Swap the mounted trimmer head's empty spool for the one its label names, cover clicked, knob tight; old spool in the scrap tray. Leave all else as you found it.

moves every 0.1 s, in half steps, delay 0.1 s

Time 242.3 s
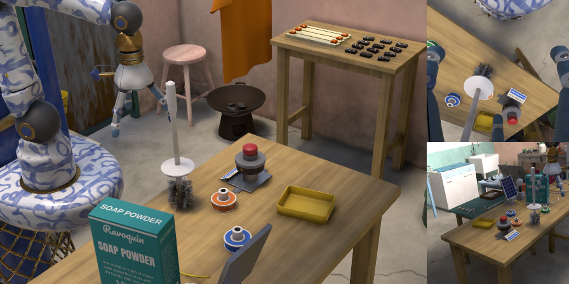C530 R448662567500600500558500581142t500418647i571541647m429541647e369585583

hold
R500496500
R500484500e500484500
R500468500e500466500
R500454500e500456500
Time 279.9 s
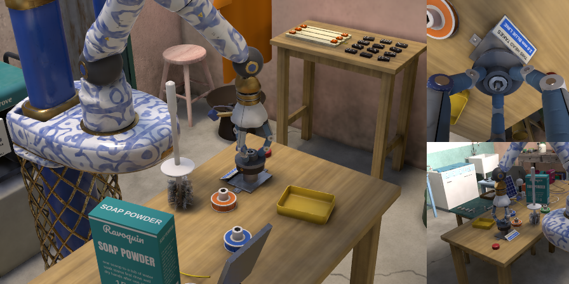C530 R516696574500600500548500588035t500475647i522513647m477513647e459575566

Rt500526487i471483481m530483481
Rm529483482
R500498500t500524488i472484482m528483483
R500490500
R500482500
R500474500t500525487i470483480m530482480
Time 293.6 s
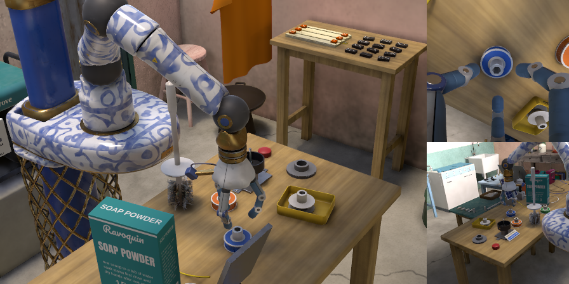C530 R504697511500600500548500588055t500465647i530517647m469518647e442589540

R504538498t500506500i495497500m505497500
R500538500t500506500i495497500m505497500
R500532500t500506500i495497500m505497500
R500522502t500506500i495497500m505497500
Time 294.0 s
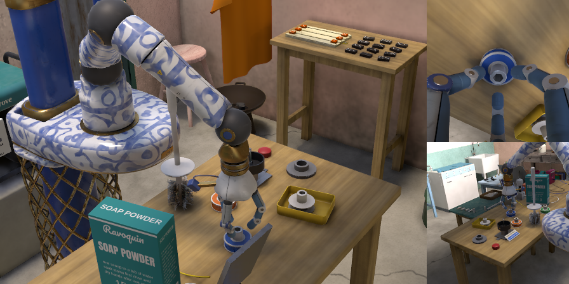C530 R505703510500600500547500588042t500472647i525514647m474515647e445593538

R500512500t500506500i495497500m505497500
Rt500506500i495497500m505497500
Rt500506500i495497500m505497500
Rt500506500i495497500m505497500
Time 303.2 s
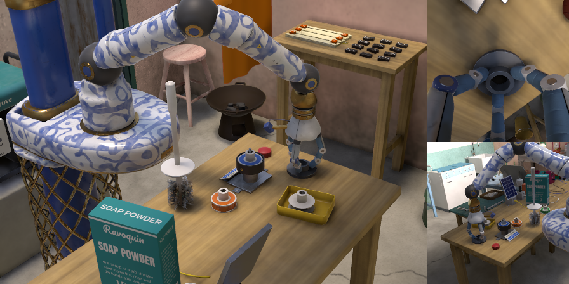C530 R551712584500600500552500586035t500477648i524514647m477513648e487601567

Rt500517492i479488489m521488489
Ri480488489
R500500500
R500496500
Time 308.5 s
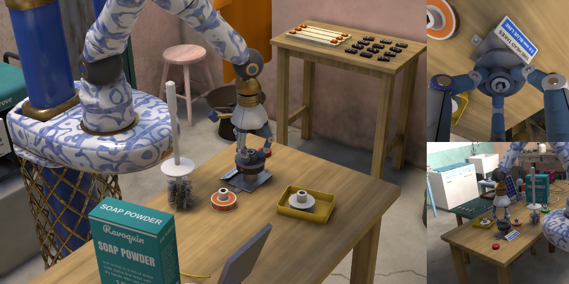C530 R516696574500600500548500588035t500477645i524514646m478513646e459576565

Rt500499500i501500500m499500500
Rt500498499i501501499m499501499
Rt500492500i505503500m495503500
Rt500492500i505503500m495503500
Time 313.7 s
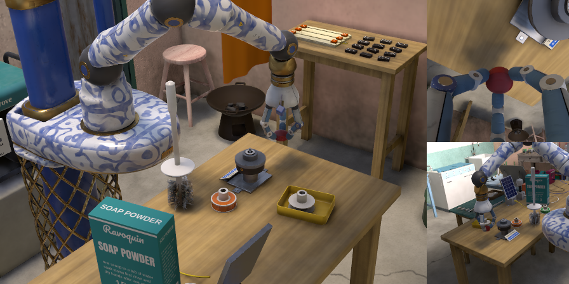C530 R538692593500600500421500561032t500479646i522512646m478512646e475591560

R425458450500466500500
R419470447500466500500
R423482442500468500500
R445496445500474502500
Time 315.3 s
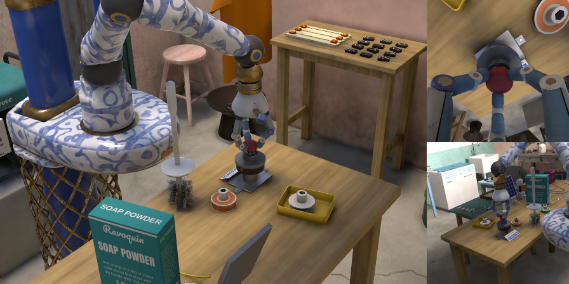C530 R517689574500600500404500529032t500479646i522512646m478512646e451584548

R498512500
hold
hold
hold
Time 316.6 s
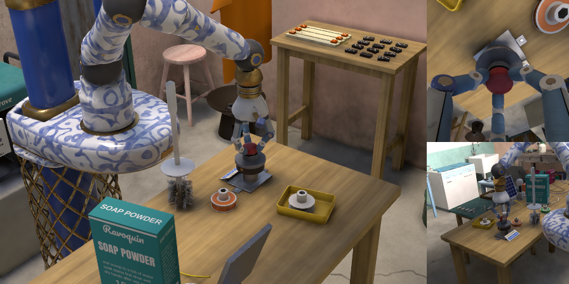C530 R517691574500600501407500536031t500479646i521512646m479513646e452584548

R496504498500610502500i462480471m536478472
R496504498500618502500t500529482
R496504498500622502500i461481471e508476540
R496504498500622502500
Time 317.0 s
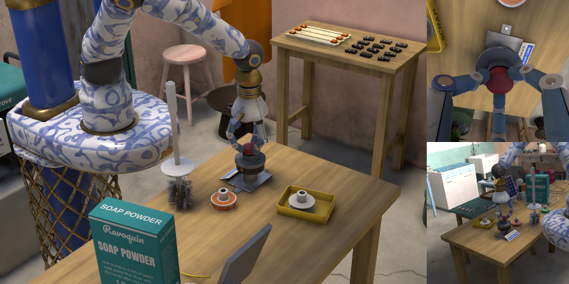C530 R517691574500600500455500589030t500480645i522511646m480514645e453578556

R494504500500622502500
R496504500500620502500
R496504502502620502500i461482471m535476473
R496502502502622502500
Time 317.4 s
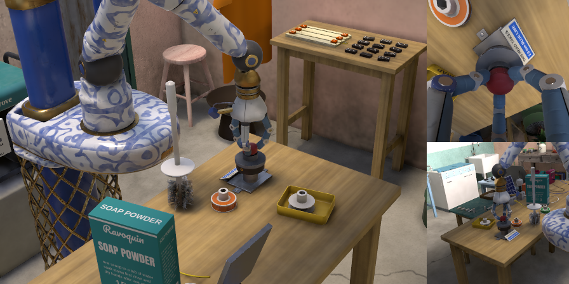C530 R516691574500600500539500592030t500480645i522511646m480514645e455574565

R498504502500622502500
R498504504500622502500
R498502504500620502500
R500504502502620502500e511494525
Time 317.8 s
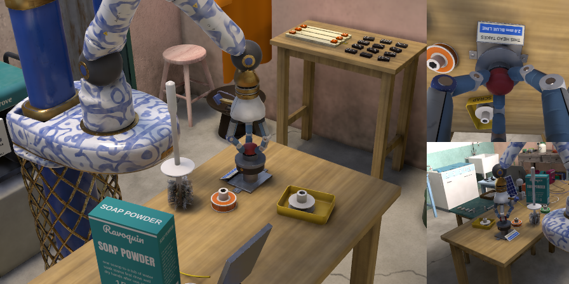C530 R515691574500600500591500541030t500480645i521511645m479514645e457571573

R500504502502622502500
R502504502500622500500
R502504502500620502500t500528483i460483471m535476473
R502504500500620502500
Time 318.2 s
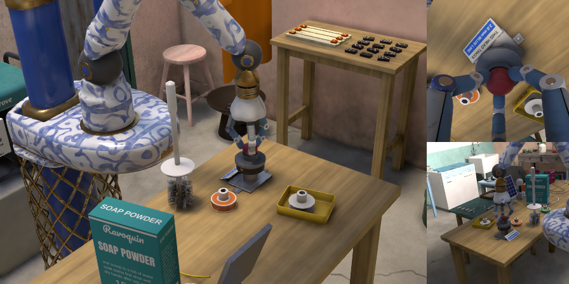C530 R516691575500600500585500448030t500480645i522511645m479514645e459569580

R502504500500622500500
R502504500500622500500
R502504498502622500500e509502520
R502504498502620502500
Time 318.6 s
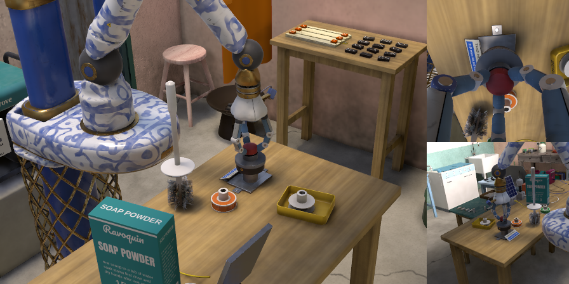C530 R516691575500600500516500401030t500480645i521512645m479514645e461569586

R502504496500622502500
R502504496500622502500
R500504496500622500500
R500504496500620500500i461484472m536476473
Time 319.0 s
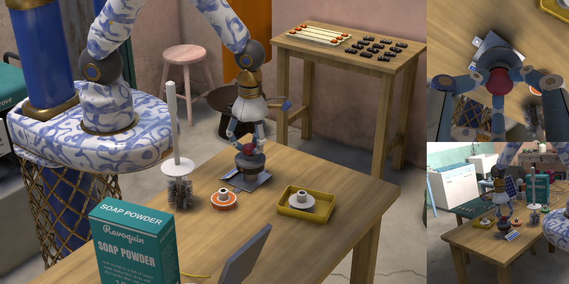C530 R517691575500600501436500424030t500480645i521512645m479513645e463569591

R498504496500618502500
R498504496500604502500
R498504498498584500500
R498504500498550500500
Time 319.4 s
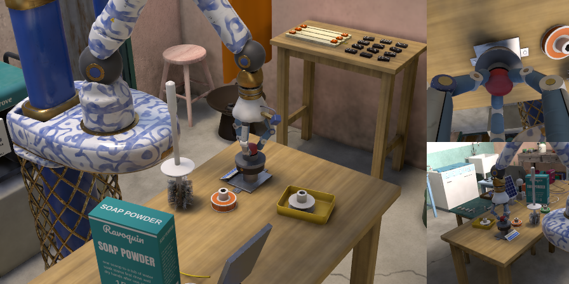C530 R517691574500600501400500494030t500480645i519513645m477512645e465570596

Ri464482474m538479472
hold
hold
R498502500t500515492i479490489m522488489
R498500500t500499500i499500500m501500500
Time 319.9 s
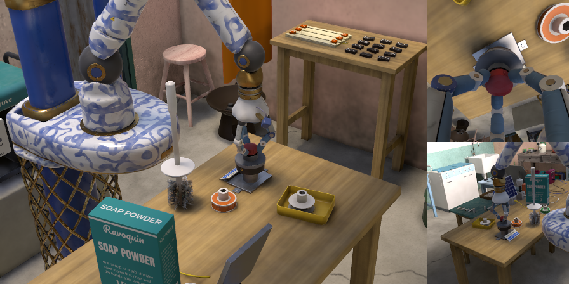C530 R517691574500600500401500516030t500480645i519513645m477512646e466570597

R498500502500498500500i501500500m500500501
R500502502500494500500t500499500i501501500m499500500
R500502500500486500500t500499500i500501500m499500500e499500490
R500500500500474500500t500498500i501501500m498501500
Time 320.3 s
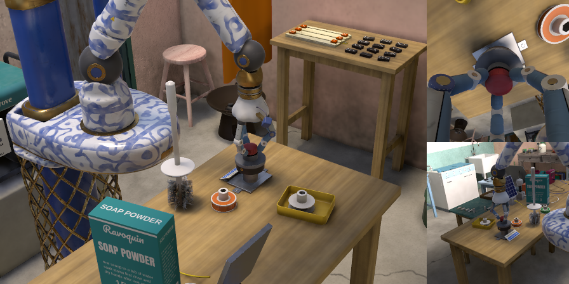C530 R517691574500600500401500513036t500477646i522514645m475513646e465570597

R500500500500454500500t500492500i505503500m496504500
R500500500500432500500t500492501i508503501m496505500
R500500500500410500500i505501501m498503500
R498500500500394498500m501500501
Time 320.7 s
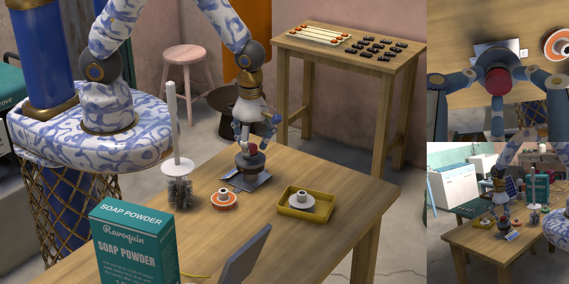C530 R517691574500600500403500474048t500469646i527517646m471516646e465569595

R498500500500386498500m501499500
R500498500500382498500
R500498500500382500500
R500500500500384500500
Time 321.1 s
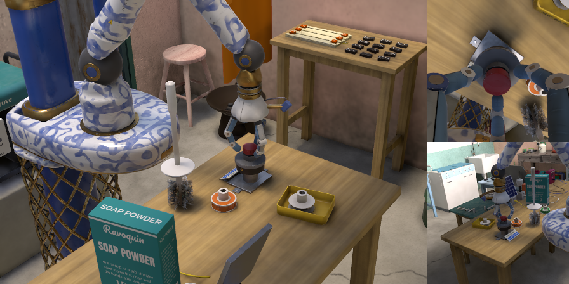C530 R517691574500600500453500412048t500468647i528516646m472516646e463569590

R498500500500384500500
R498500500500384500500
R500500500500384500500m500501500e490502467
R500500500502384500500
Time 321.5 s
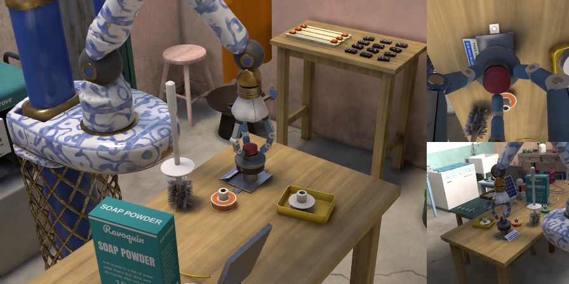C530 R517691574500600500535500406048t500468647i528516646m472516646e461569585

R500498500502384498500
R498498502500384498500
R498500502500382500500
R500500500500382500500
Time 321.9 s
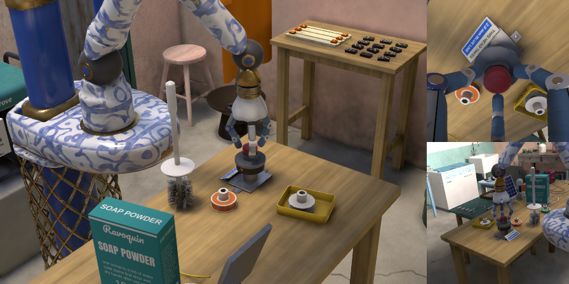C530 R516691575500600500593500463049t500468647i528516646m472516646e459570579

R500500498500384500500
R500500500500384498500
R500500500500384498500
R500500500500384500500
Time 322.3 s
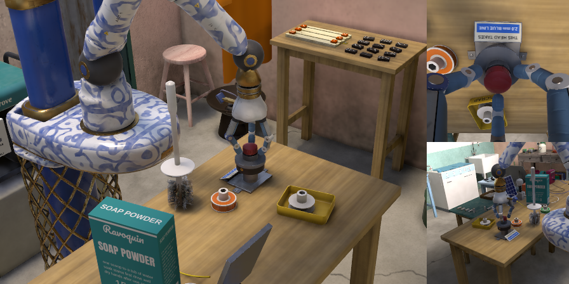C530 R516691574500600500589500545049t500468647i528516646m472516646e458571572

R498498500500384500500e490514461
R500498500500384498500
R498500500500384498500
R498500502500384498500
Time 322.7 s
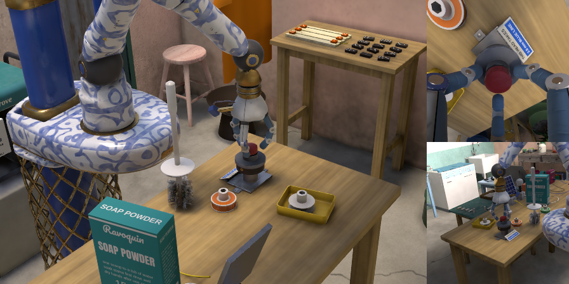C530 R516691574500600500526500597049t500468647i528516646m472516646e455574565

R500500500500384498500
R500498498498384498500
R500500500498384498500e489530455
R500500502498386500500
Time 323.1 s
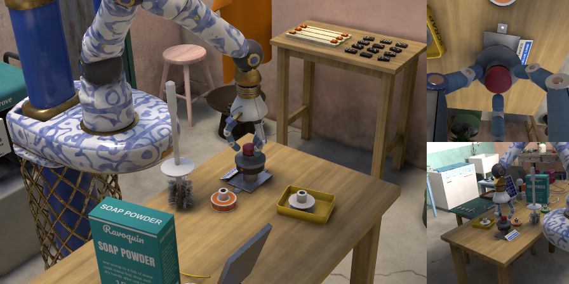C530 R516691574500600500445500584049t500468647i528516646m472516646e453578557

R500500500500400500500
R500498498500420500500
R498500500500452498500
hold
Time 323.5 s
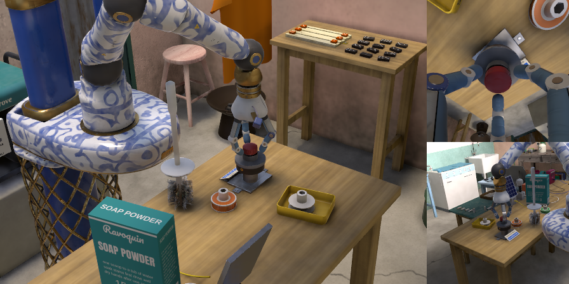C530 R516691574500600500407500537049t500468647i528516646m472516646e452584549

R500500500500498500500
hold
hold
R500500500500502500500t500503500i498499500m502499500
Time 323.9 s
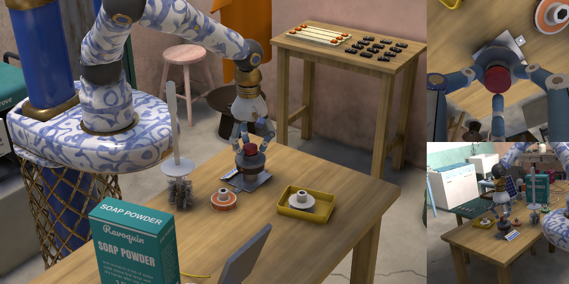C530 R516691574500600500404500529049t500468647i528516646m472516646e451585548

Rt500505500i496497500m504498500
R500500500500502500500t500505500m504498500
R500498500500504500500t500505500i496497500m504498500
Rt500505500i496498500m504497500
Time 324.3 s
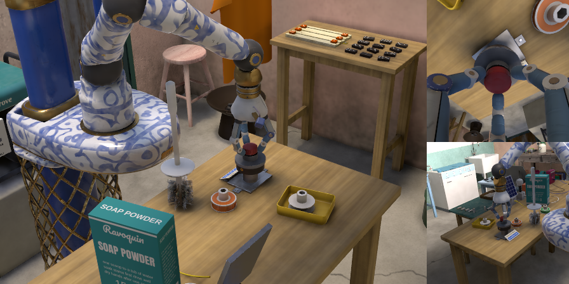C530 R516691574500600500405500530040t500473647i524514646m475515646e451584548

R500500500500504500500t500505500i496498500m504497500
R498500500500506500500t500500499i496498500m504497500
R498500502500512500500t500507497i492495497m508495497
R498500500500536500500t500521490i476487486m523486486
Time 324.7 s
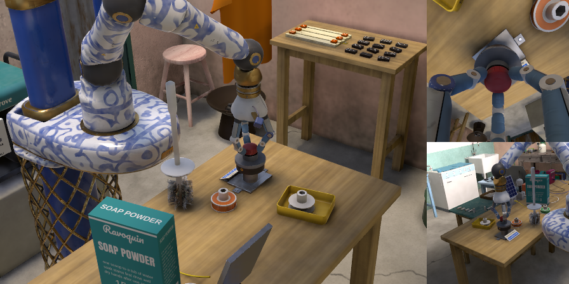C530 R516691574500600500406500534035t500474647i522512647m478513647e451584548

R500502500500562500500t500532482i464481473m535480474
R500500500500590502500t500534480i462479470m536478471
R500500500502608502500
R500502500502616502500t500532481i464479472
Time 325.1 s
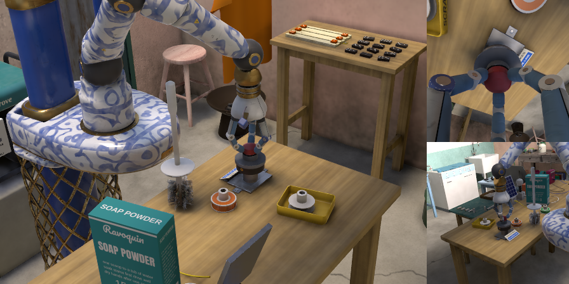C530 R516691574500600500434500575030t500477646i520512646m480513645e453581553

R498502500500618502500m535477472
R498502502500618502500e510480537
R498502502500618502500
R500502500502618500500
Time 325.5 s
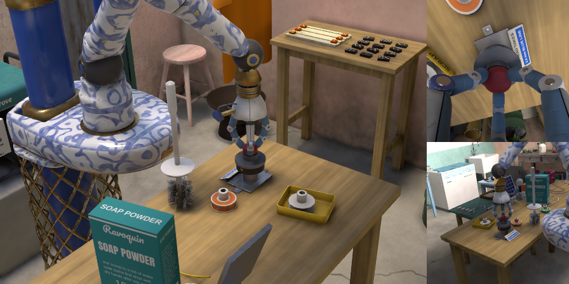C530 R516691574500600500513500599030t500477646i520512646m480513645e454575562

R500502500500618500500
R500502500500618502500
R500502500502618502500
R500502500502618502500
